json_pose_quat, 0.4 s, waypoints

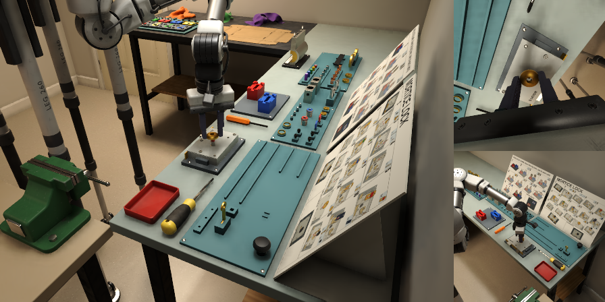R 600 -45 68, 0 0 -100, -78 -62 0, 32. Camera 967 -723 529, -36 75 -56, 91 42 -2
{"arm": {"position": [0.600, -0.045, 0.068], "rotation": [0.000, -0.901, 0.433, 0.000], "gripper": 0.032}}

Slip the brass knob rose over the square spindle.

{"arm": {"position": [0.602, -0.044, 0.061], "gripper": 0.023}}
